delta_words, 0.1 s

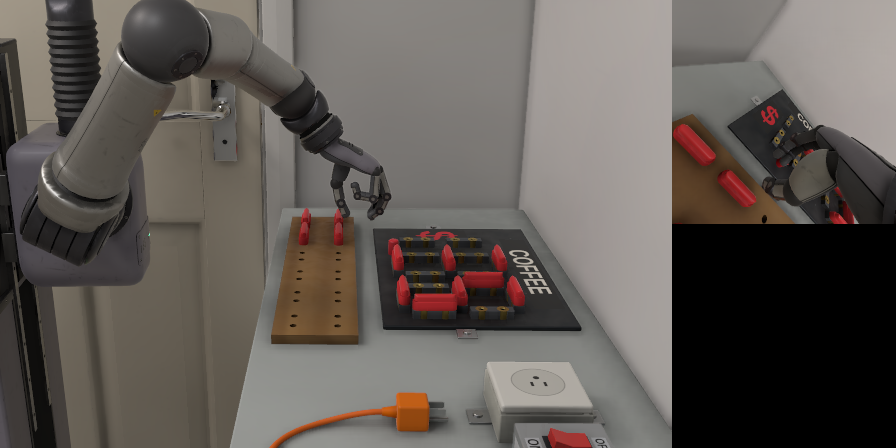R 35 376 1145, 1 100 0, 100 -1 -1, 25, tips 12 20 104, 20 58 106, 5 58 105, -8 34 56. Base. Camera 426, 0 33 94, 100 0 0

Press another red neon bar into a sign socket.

R left 29 down 14 away 14 tipaway 0t500499500m500500500r500500500 B500500500
